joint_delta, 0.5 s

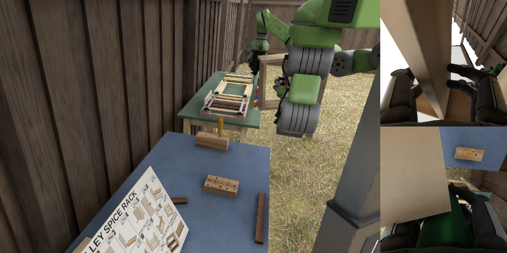R joints -10 68 27 19 123 144 74, 703 -91 476, 5 1 -100, 52 85 3, 17, tips 20 -16 144, 18 18 145, -18 18 145, -18 -18 145. L joints -41 -17 64 38 0 31 -105, 575 -203 427, 75 -56 36, 61 79 -2, 11, tips 17 12 129, 18 -14 130, -18 -13 131, -18 14 128. Torso joints 847. Base. Camera -478 807 790, 83 -36 -43, -38 -92 3

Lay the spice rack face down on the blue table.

R498505481511508486516485t499528484i500459474m501458474r501541475 L512505505499450470563489t502480483i499533461m497534470r499469486 B546503507
